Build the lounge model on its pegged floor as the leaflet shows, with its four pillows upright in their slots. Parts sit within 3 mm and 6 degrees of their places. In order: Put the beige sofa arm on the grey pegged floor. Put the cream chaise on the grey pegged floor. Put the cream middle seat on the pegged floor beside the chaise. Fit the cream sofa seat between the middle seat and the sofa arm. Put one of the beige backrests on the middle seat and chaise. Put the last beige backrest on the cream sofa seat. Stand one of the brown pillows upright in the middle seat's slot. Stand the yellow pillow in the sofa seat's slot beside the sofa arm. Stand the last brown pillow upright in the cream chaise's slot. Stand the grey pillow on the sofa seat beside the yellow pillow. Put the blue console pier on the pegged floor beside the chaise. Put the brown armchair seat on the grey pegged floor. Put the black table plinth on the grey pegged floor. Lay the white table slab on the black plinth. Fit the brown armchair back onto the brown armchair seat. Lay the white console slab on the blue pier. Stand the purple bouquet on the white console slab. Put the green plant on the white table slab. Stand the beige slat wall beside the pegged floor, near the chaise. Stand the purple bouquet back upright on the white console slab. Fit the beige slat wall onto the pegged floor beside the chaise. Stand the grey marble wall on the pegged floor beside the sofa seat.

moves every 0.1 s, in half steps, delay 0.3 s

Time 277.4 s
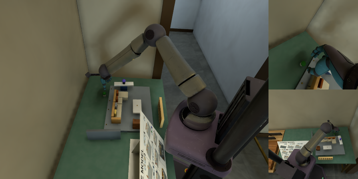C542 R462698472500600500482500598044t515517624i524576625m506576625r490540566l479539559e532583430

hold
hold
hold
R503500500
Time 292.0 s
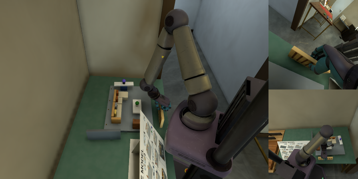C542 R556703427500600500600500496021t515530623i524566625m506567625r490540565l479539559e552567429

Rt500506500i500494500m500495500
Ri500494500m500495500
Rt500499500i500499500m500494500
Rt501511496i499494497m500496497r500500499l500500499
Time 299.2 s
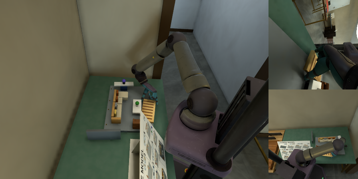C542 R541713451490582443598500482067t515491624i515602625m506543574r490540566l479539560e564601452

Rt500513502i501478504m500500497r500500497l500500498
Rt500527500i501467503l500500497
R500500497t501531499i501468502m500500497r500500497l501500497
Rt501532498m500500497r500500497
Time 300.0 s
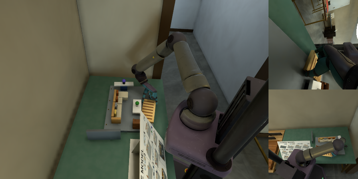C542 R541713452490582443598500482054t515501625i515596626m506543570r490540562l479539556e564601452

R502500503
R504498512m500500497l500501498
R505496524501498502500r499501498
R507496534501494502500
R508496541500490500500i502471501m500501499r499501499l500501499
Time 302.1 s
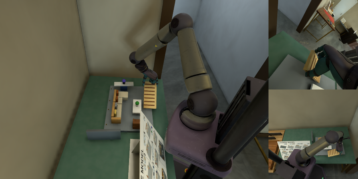C542 R541690472500600497600500498054t515501625i515595627m506544563r490543555l478541551e561572437

R495474496525466504500t503533498i501473501
R496476498523464505500
R496478498522462506500
R499480498519462506500
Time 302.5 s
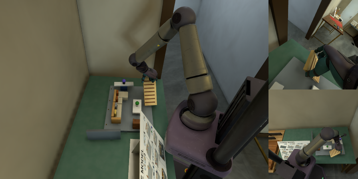C542 R539683473497599517599500514054t515501625i515595627m506544563r490543555l478541551e559564429

R499482498517462507500
R499484498519462509500
R500484500517462510500
R500486500517462510500
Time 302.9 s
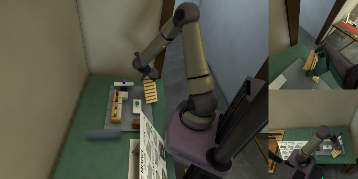C542 R538680473489595529593500536054t516501626i515596626m506544563r490543555l478541551e560557422

R501486502515462511500
R502486503515462514500
R502488503515462514500
R503488505513462515500
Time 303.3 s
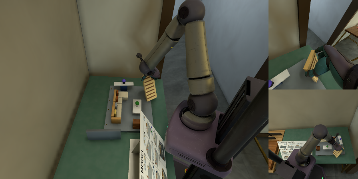C542 R537677474476591535582500557054t516502626i515596626m506544563r490543555l478541551e562553417

R502490506513462515500t500532498
R502490506513462518500
R502492503513462518500
R501492504512462521500
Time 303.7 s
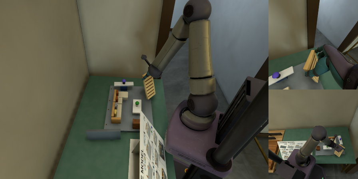C542 R536675475460585535567500575054t516502626i515596626m506544563r490543555l478541551e567551416

R502492503512464523500
R502494506511466526500t503532499
R503494505511468529500
R503496505511474529500
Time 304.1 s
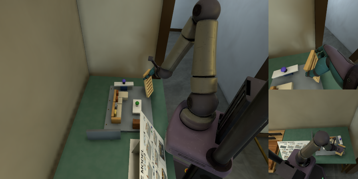C542 R536673476444577530548500588054t514502625i515596626m506544563r490543555l478541551e577553420

R504498502510484527500
R503498500508492521500
R502498499504496512500
hold
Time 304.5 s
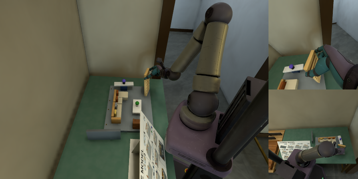C542 R535673476428565522530501595054t515502626i515596626m506544563r490543555l478541551e594559426

hold
hold
hold
R500500497501500502500
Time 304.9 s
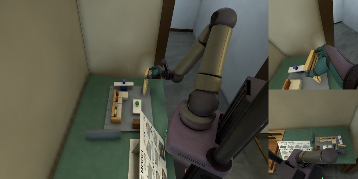C542 R535672477421558521526501597054t515502626i515596626m506544563r490543555l478541551e601563428

R500502497504500502500
R500506497
R502508499
R500510500t504532498
R500510500
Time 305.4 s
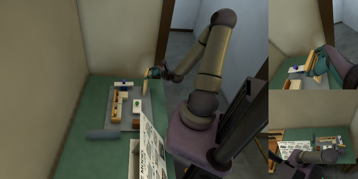C542 R535673477420557522526500597054t515502626i515596626m506544563r490543555l478541551e601564429

R500508497
R500508497
hold
hold
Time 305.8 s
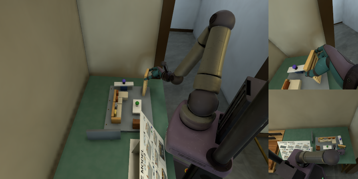C542 R535675477420556522526499597054t516502626i515596626m506544563r490543555l478541551e601567431

R500498497
hold
hold
hold
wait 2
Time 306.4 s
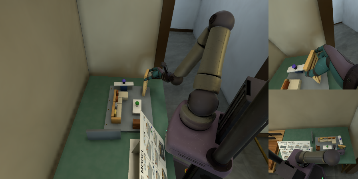C542 R535675477420557522526499597054t516502626i515596626m506544563r490543555l478541551e601567432

Rt501520500i500483502
Rt500503500i500497500
Rt500498500i500502500
Rt500497500i500503499
Rt500494500i500505499m500500502r500499501l500499501
Rt500492498i501505498m500499506r500499502l500499503
Rt499493498i500507497m500498507r500498506l501498506
Ri500504499m500499507r500499504l501499505
Ri500503499m500500505r500499506
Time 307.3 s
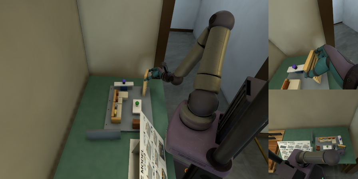C542 R535675477420556522526499597060t516496625i515599626m506544563r490543556l478541551e601567432

Rr500499505l500500502
Rm500501502r500498503l500500502
Rr500500502
Rr500500501l500500502
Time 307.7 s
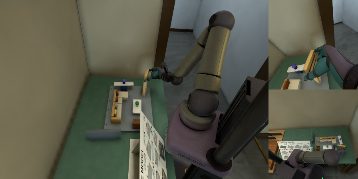C542 R535675477420556522526499597069t515490623i515604624m506543572r490541562l479539556e601567432

hold
hold
Rl501500500
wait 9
R499500498
hold
hold
hold
hold
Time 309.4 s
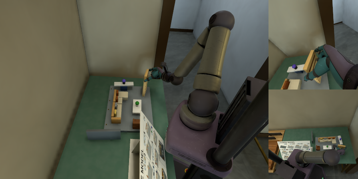C542 R535675477420556522526499597070t515489623i515604624m506544574r490540566l479539559e601567432

hold
R515488494t500502501i500498501
R530478491t500498500i500501500
R547466486
R553462482
R548464485
R537474486
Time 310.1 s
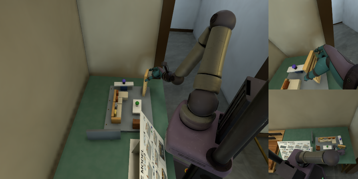C542 R537674476420556522526499597069t515490624i515604624m506544574r490540566l479539559e603566430

R520486493
R508494497
R502498499
hold
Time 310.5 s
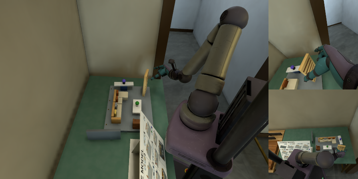C542 R546668474420557522526499597072t515488623i515605624m506544574r490540566l479539559e607559421

hold
Rm500500501
Ri502501500m499501512
Ri505501500m498510532
Ri507500500m499539546
Ri506500500m501559536
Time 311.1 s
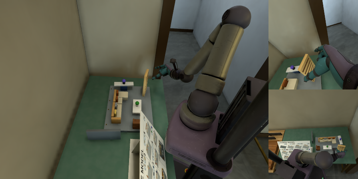C542 R547667473420556522526499597072t515488623i515605624m506544574r490540566l479539559e608559420

Rm502544517
Rm502524501
Rm500510500
Rm500507500
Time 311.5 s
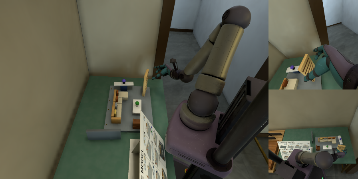C542 R547667473420556522526499597088t515488623i522602625m505579623r490540566l479539559e608559420

hold
R499494498500502500500t500513502i500494500m500490500
R500484497500506500500t500517502i500490500m500488500
R498472497500512503500t500514501m500489500
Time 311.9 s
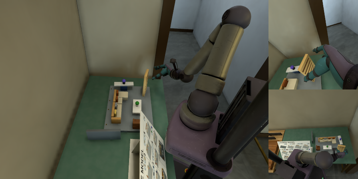C542 R547667473420556522526499597096t515488623i523602626m506606626r490540566l479539559e608559420

R495464494500522503500t500510499i501491499m500488499
R493460490501530504500t500509500i500490500m500488500
R486460483502538503500t500513500i500489500m500488500
R479464478503544505500t500511500i500488500m500488500
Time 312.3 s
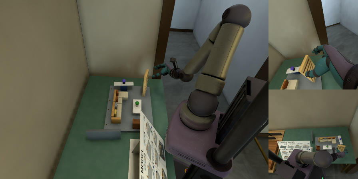C542 R547665473421556524529500596076t515503625i523592626m506595625r490540566l479539559e606556418

R472478471503546505500t500504500i500498500m500498500
R468496466502546503500t500498500i500499500m500499500
R466512466502546503500t500502500i500497500m500498500
R466524466502546503500t501515497i499490498m500490498r500500498l500500498
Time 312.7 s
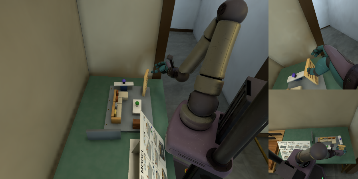C542 R545658472426554541549500587048t515516625i524579626m506580625r490540566l479539559e595550413

R467530467504546502500t500501500i500499500m500499500r500500501l500500501
R468534469504546502500t500499500i501500500m500499500r500500501l500500501e411574581
R469536471504548502500i501502501
R469540471504548502500
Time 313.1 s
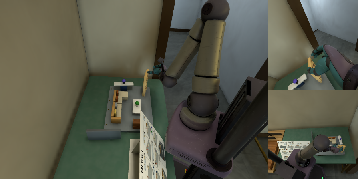C542 R539658467440551561571500570039t515521624i523574625m506575625r490540565l479539559e581553420

R470540472505546504500t500499500
R473542475505546504500
R475542479506546501500e406564516
R478544479506546501500e398550492
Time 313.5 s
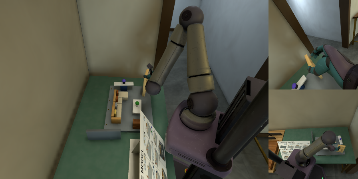C542 R535664463459549577588500547040t515520624i524574626m506574625r490540566l479539560e565566433

R479544481506546501500e396538476
R481546484506546501500e408538475
R485546489506546501500e420542478
R487546492504544499500e433544482
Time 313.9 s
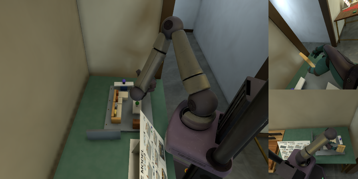C542 R531672459482546587598500520040t515519624i524574626m506574625r490540566l479539560e549578437

R489542495504540499500e450546492
R493536497503534500500
R497530500503524500500
R500522500501514502500
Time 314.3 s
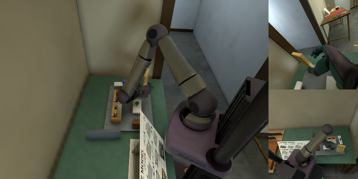C542 R528680457507542590600500492040t515519624i524574626m506574625r490540566l479539560e534585433

R502512499500506500500
R502504499
hold
hold
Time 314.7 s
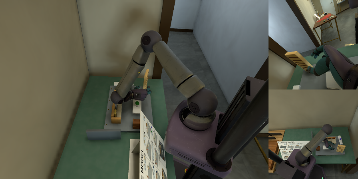C542 R528686457522541589597500475040t515519624i524574626m506574625r490540566l479539560e529592433

hold
hold
hold
R503500500
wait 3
R505504511
R509510523
R514518544
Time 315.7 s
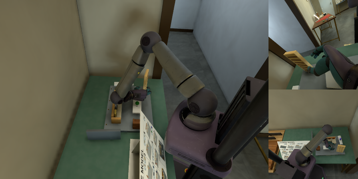C542 R528687457523541588597500475040t515519624i524574626m506574625r490540566l479539560e529593433

R518524556t500505500i500496500m500496500
R516524553t500507499i499496499m500498500r500500499l500500499
R512518541t500504500i500496500m500497500l501500500
R509512526t500508498i499495499m500496499l500500499
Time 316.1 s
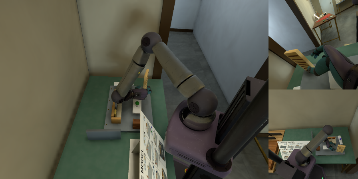C542 R529689462523541588597500475040t515519624i524574626m506574625r490540566l479539560e530594434

R507506517t500499500i500499500m500498500l500500501
R504504509t500506499i500497499m500497499l500500499
Rt500496501i500502500m500501501r500500501l500500501
Ri500502501
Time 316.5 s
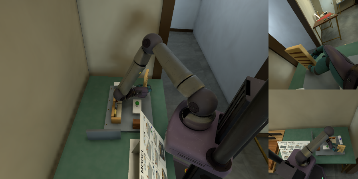C542 R531692469523541588597500474026t515527623i523568625m506569624r490540566l479539559e531597437

R502498499t500501501i500498501m500497501
hold
Ri500494500m500495500
Rt500504500i500494500m500495500
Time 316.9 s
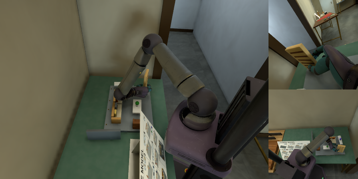C542 R531693470523541588597500475030t515525624i523570625m506569625r490540566l478539560e531597437

Rt500504500i500494500m500495500
Rt500504500i500494500m500495500
Rt500504500i500495500m500495500
Rt500505499i500497499m500498499r500500499l501500499
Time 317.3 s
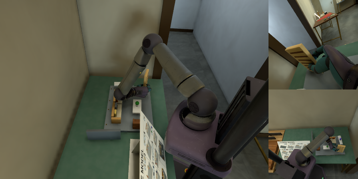C542 R531693470523541588597500475018t515530624i523562626m506563625r490540566l478539560e532597437

Rt501516494i499493496m500494496r500500497l501500497
Rt503527489i498488495m499489494
Rt503527488i497486494m499488494r500500497l501500497
Rt503527488i497485494m499487494r500500497l501500497
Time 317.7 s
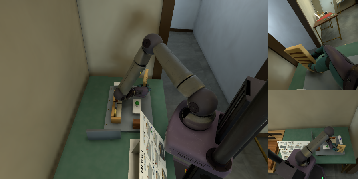C542 R531693470523541588597500475013t515532625i524559626m506560625r490540566l479539560e532597437

Rr500500497
Rt503526489r500500497l500500498
Rr500500497l500500498
hold
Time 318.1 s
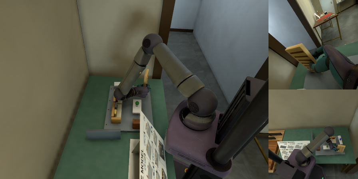C542 R532693470523541588597500475010t515534624i524559625m505559625r490540562l479539556e532597437

R502496499r500501498l500501498
R502478499
R502458499
R503446498497490502500r499501499l500501499
R506442498491478501500
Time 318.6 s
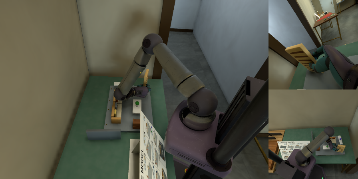C542 R531693470523541588597500475010t515534624i524559625m505559625r491540558l479540553e532597437

R507440500487468502500
R507438500484462502500r500501499l500501499e556416482
R507438500481460501500e562414477
R507438500480458500500
